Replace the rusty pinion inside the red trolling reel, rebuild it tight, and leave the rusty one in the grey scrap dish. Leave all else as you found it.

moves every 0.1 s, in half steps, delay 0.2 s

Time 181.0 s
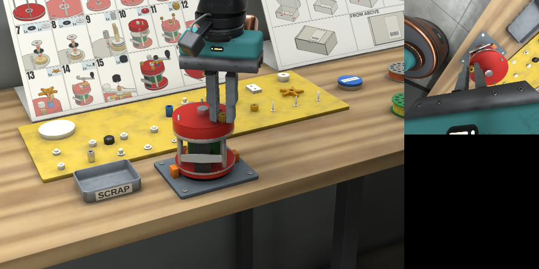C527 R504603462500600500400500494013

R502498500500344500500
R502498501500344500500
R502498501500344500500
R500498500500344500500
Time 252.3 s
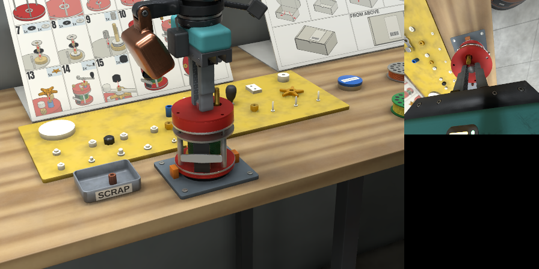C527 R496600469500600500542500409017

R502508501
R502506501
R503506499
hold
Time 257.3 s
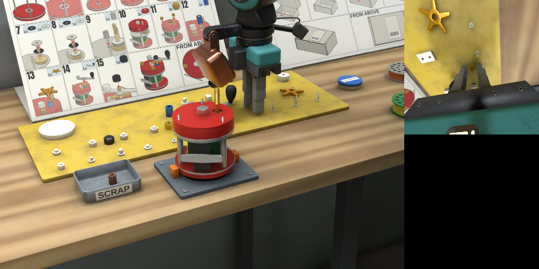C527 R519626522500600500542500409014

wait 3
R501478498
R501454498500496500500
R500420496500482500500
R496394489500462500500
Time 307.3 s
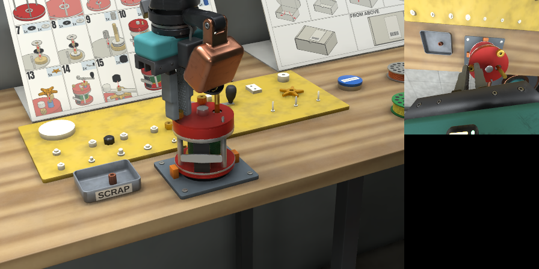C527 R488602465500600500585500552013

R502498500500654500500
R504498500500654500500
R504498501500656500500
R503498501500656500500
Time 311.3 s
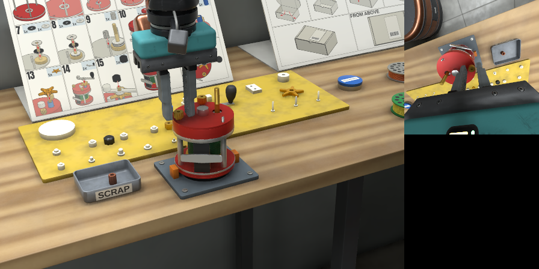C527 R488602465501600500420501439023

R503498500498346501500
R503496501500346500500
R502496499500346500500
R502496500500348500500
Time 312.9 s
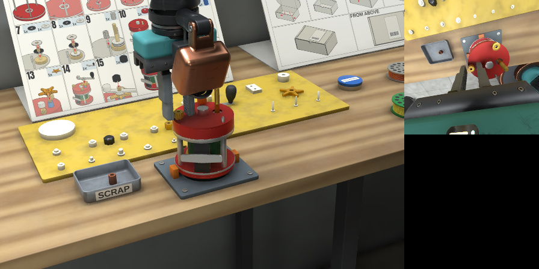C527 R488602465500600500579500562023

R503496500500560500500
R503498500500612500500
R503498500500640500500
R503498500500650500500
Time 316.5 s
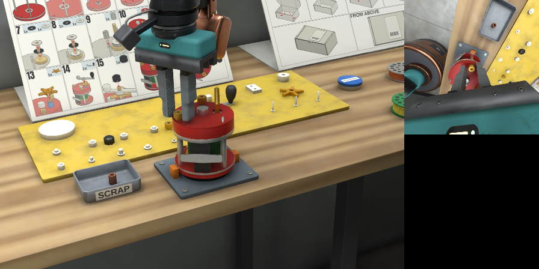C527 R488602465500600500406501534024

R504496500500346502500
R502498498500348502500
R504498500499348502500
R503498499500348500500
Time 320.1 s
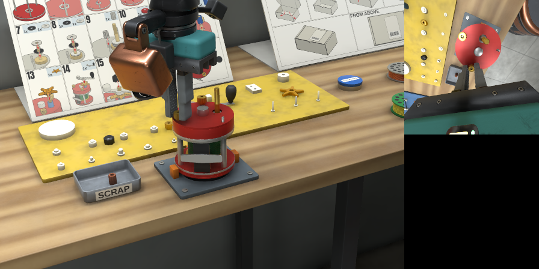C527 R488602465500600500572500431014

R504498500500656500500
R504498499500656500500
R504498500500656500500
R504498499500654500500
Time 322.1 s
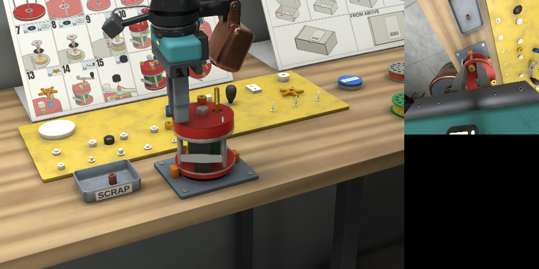C527 R488602465500600500464500593024

R503498499500350500500
R503498500500348500500
R504496500500348500500
R503496501500348500500
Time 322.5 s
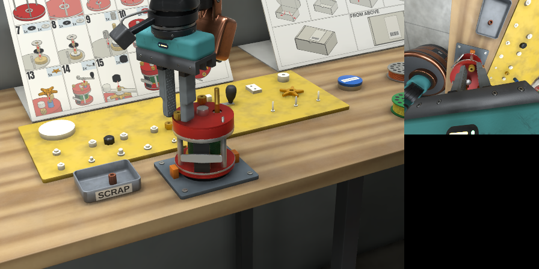C527 R488602465500600500407500536024

R502496500500346500500
R502498500500346500500
R502498499500346500500
R503498499499348502500
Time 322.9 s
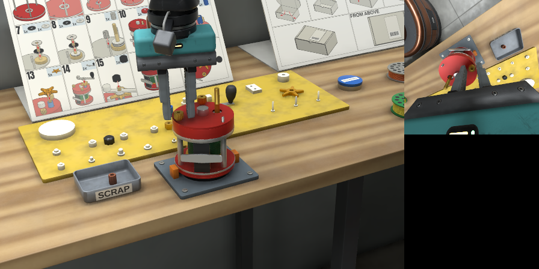C527 R488602465501600500410501457024

R503496500499348502500
R503496500498348501500
R503496501500346500500
R503498501500346500500
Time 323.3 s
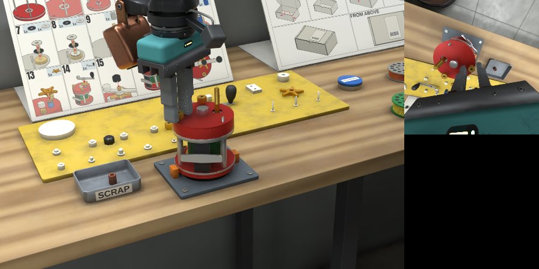C527 R488602465500600500470500405024

R502498500500346500500
R502498500500346500500
R502498501500346500500
R503498499500348500500
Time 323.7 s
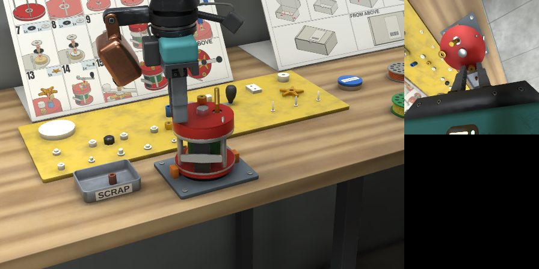C527 R488602465500600501549500413024

R503496500498348499500
R503496500499348498500
R503496501500346500500
R502498501500346500500
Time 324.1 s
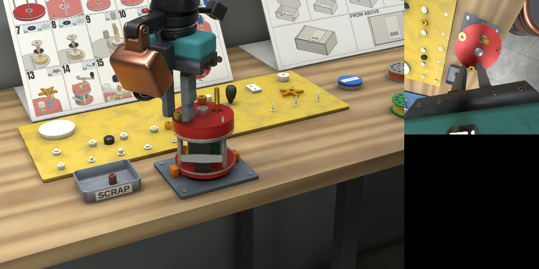C527 R488602465500600500594500466024

R504498500500346500500
R502498498500348500500
R503498499500376500500
R503496499500420500483
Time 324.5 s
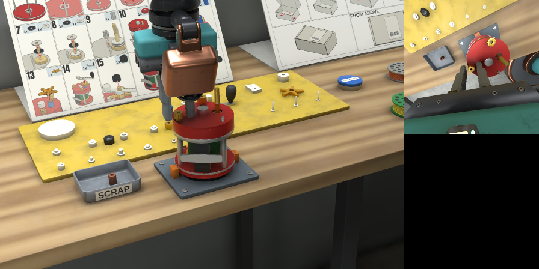C527 R488602465500600500584500554024

R503496500500488500500
R503496500500558500500
R503496500500612500500
R503496500500640500500
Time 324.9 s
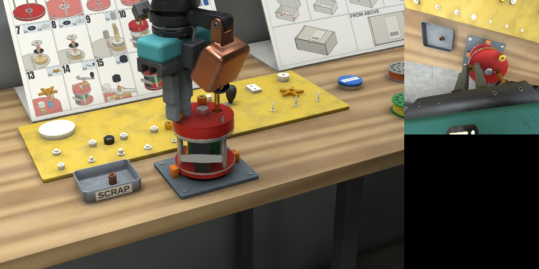C527 R488602465500600500569500572013

R503496500500652500500
R502496501500654500500
R504496501500656500500
R504496500500656500500
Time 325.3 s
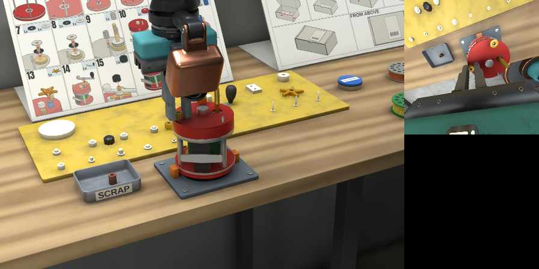C527 R488602465500600500599500515013

R504496501500656500500
R504496500500656500500
R503496501500656500500
R504496501500656500500
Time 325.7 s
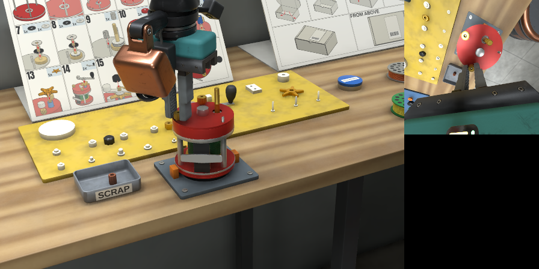C527 R487602465500600500571500429013

R504496501500654500500
R504496500500654500500
R504496501500656500500
R504496500500656500500
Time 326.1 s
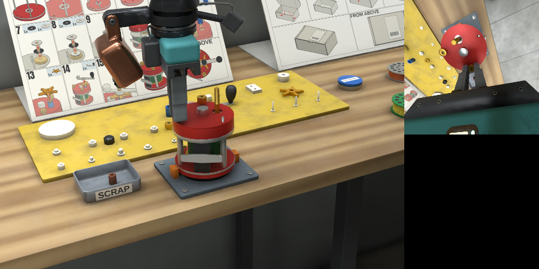C527 R487602465500600500496500400013

R504496499500656500500
R504496500500656500500
R504496499500656500500
R504496498500656500500
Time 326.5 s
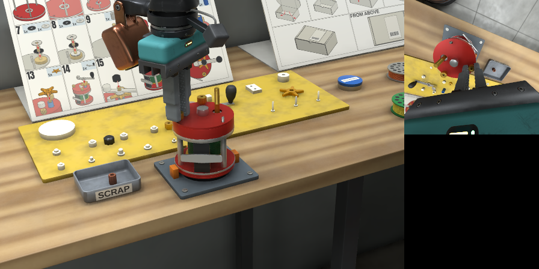C527 R487602465500600500424500435013

R504496500500656500500
R504496499500656500500
R504496498500656500500
R504496499500656500500
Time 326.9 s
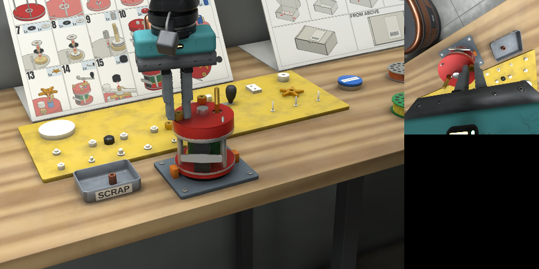C527 R488602465500600500400500502013

R504496499500656500500
R502496499500656500500
R503496500500656500500
R503496500500640500500
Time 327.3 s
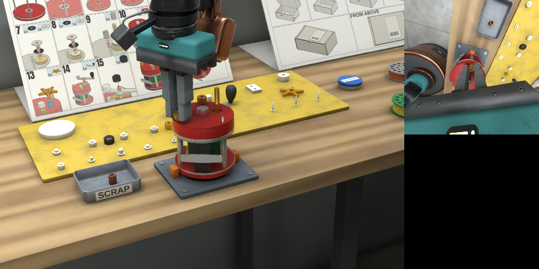C527 R488602465500600500442500581013

R503496499500598500500
hold
hold
hold
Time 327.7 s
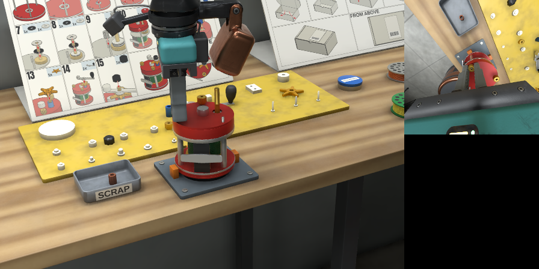C527 R488602465500600500496500600013

hold
hold
R502496500500502500510
hold
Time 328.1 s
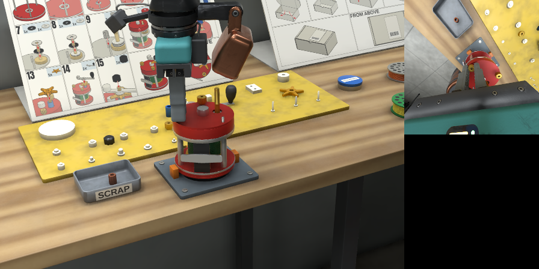C527 R488602465500600500501500600013

hold
hold
R502490500500496500500
R502470502500488500500
R502450508500466500500
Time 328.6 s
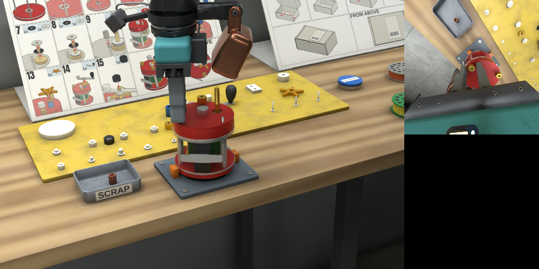C527 R488602465500600500502500600023

R500438520500430502500
R497440536500396500500
R493456554500372500500
R489472568500362500500
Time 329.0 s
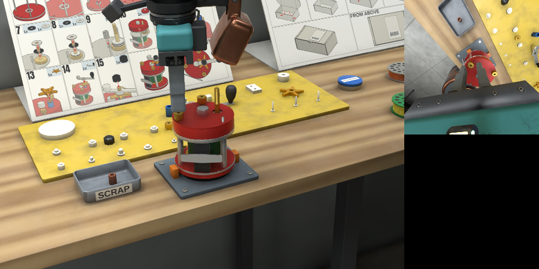C527 R487594467500600500473500596023

R490486577500358500500
R489492579500358500500
R491496579500356500500
R489498577500356500500
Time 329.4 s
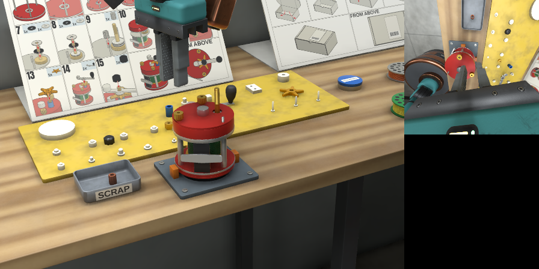C527 R485591478500600500415501553023

R489506577500356500500
R489512577500358502500
R491524574500358502500
R492536568500358502500
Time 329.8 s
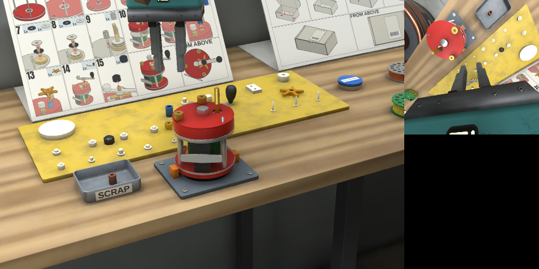C527 R483592490501600500402501480023

R493546560500356500500
R493558551500352500500
R495568542500350500500
R498574533501350502500
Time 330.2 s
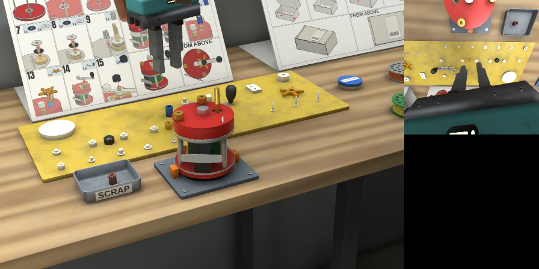C527 R481599500501600500443500418023

R499578522501358502500
R499580515500368502500
R500576510500400500500
R503568507
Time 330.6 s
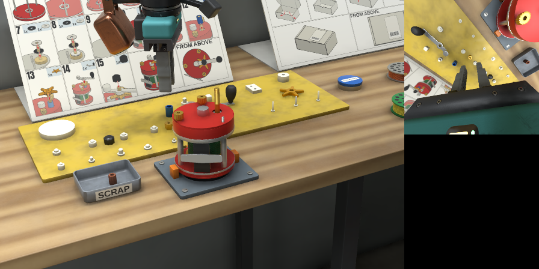C527 R481609504500600500508500400023

R503550503500472500500
hold
hold
hold
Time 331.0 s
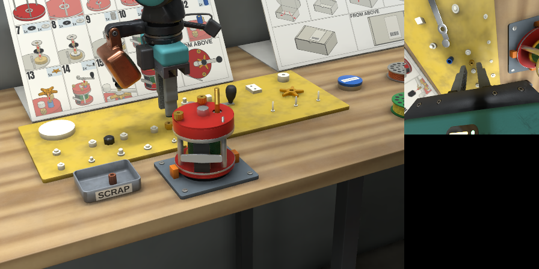C527 R481620505500600500542500409023

R503498499
hold
R503498499
R503506499
R503520499
R503528499
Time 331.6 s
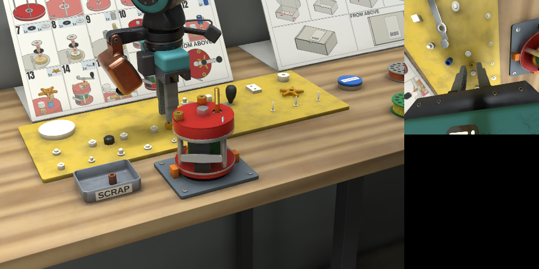C527 R481621505500600501542500409023

R503528499497502501500
R502518501
R502508501
R502502501500500500500
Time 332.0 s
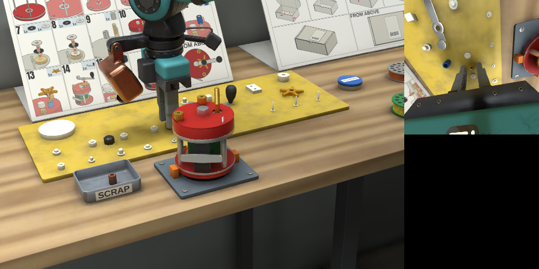C527 R481625505500600500542500409023

hold
R503498499500500500486
hold
hold
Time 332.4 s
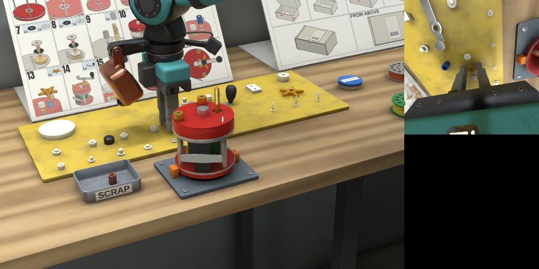C527 R481626505500600500542500409023

hold
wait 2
R503476499
R503452499500496500500
R504418495502482501500
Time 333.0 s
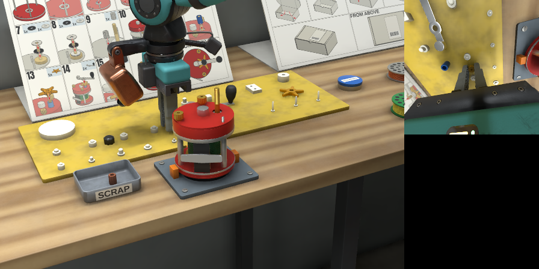C527 R481626505500600499541499409014

R507394490502460501500
R515372478500424500500
R523362462500394500500
R537366438498372499500
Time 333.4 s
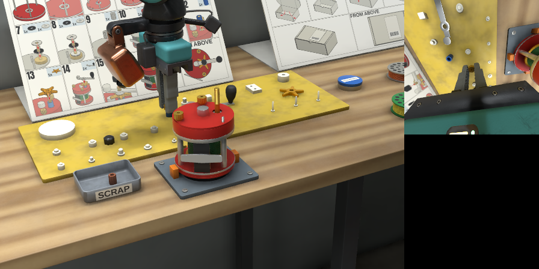C527 R482609503500600500562500422014

R551384413500362500500
R564416389499358498500
R572446375499356498500
R576472364499356498500
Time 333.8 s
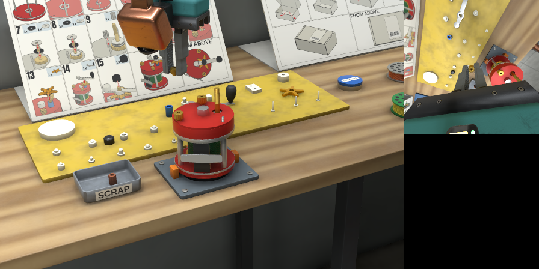C527 R488594492500600500596500473014

R577490363498358500500
R573510373498366500500
R563530392498380499500
R544546426498410499500
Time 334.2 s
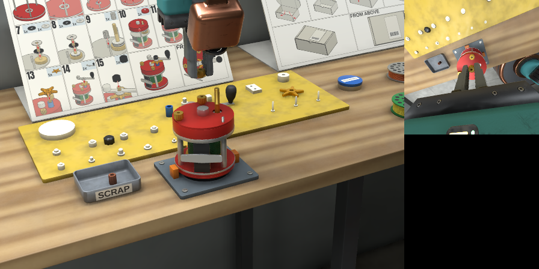C527 R499591472500600500589500546014

R524550458498440499500
R511538483
R506520495500486500500
hold
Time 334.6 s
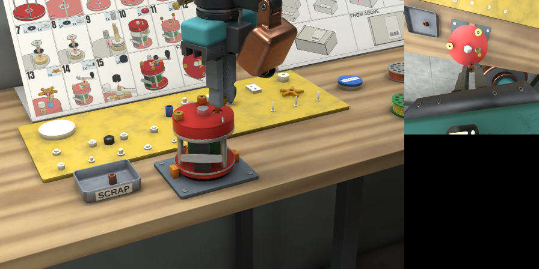C527 R504598463500600500563500578014

hold
hold
hold
R502500499
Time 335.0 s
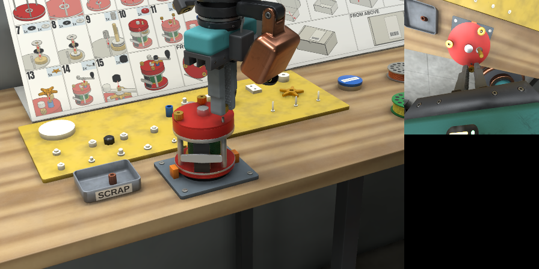C527 R504599462500600500561500579014

R502504499
R501508502
R501508502
R501508502
R503506500
R503506500
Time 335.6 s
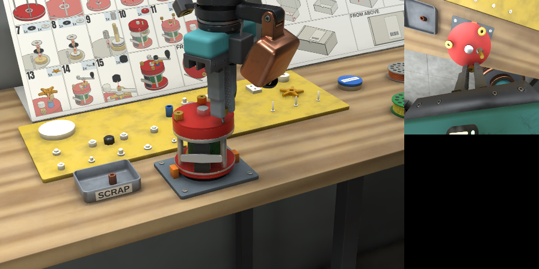C527 R504600463501600500561500579014

R503504500
R502504499
hold
hold
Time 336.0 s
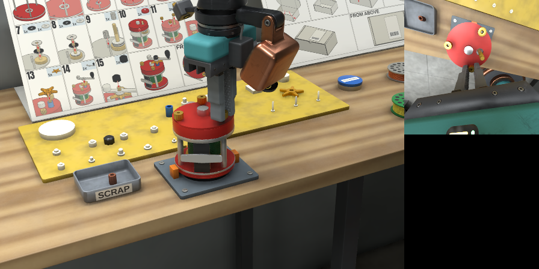C527 R504602463500600500561500579014

R503498500
hold
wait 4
R503498500500546500500
R503498500500592500500
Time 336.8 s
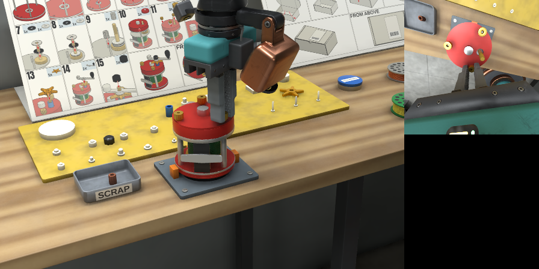C527 R504602463500600500561500579014

R503498500500632500500
R503498500500648500500
R503498499500652500500
R503498499500654500500
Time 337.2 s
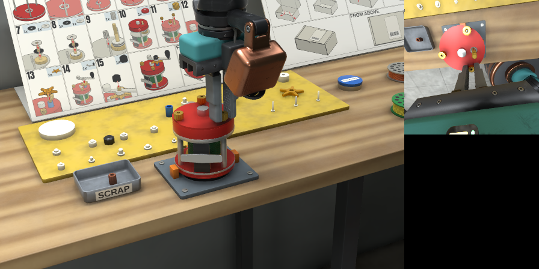C527 R504602463500600500594500535014

R502498500500654500500
R502498500500656500500
R502498499500656500500
R502498499500656500500
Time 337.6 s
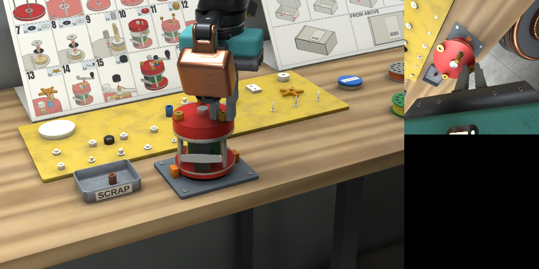C527 R504602463500600500589500455014

R502498499500656500500
R503498500500656500500
R502498501500656500500
R502498501500656500500
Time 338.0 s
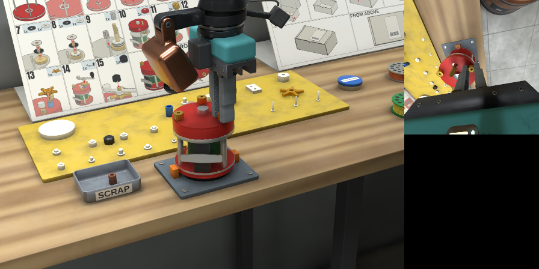C527 R504602463500600499517499401014

R502498500500656500500
R502498500502656500500
R502498499502656499500
R503498501502656499500
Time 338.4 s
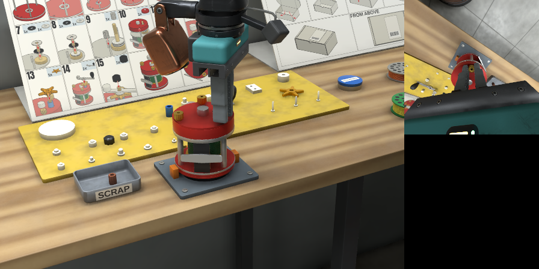C527 R504602462500600499447499415014

R501498501500654500500
R502498501500654500500
R502498501500656500500
R502498500500656500500
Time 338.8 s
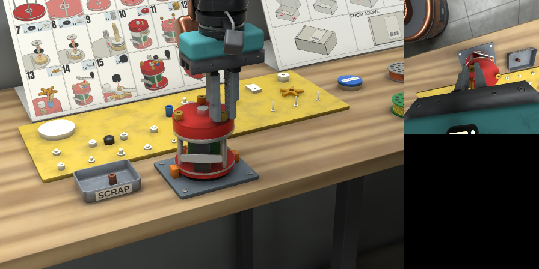C527 R504602462500600500402500481014

R502498500500656500500
R502498502500656500500
R503498501500656500500
R503498500500648500500
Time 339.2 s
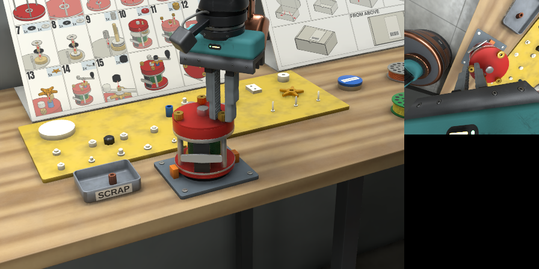C527 R504602462499600500420500559014

R503498500500610500500
R502498501500558500510
R502498501500482500500
R502496501500420500500
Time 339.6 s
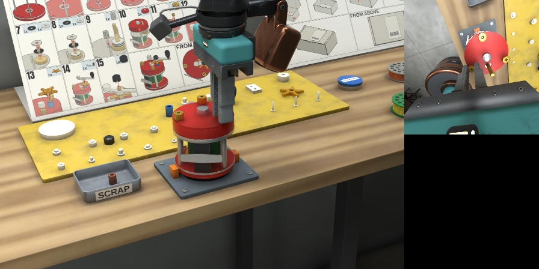C527 R504602463499600500473500596024

R503496499500376500500
R503496499500356500500
R503498499500350500500
R503498500500348500500
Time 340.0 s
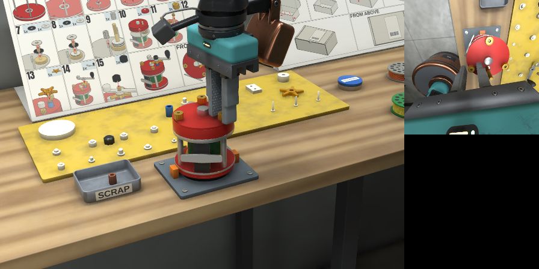C527 R504602463500600500429500571024

R503496501500346500500
R503496501500346500500
R502496500500346500500
R502498500500348500500
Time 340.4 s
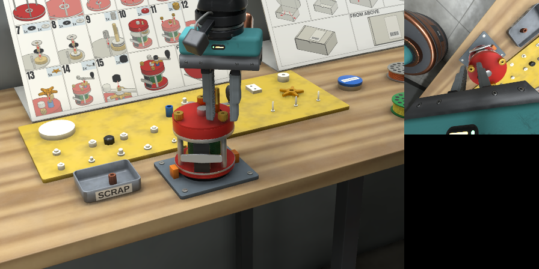C527 R504602463500600500400500497024

R502498499500348502500
R503498499499346502500
R503496500499346502500
R503496500500346500500
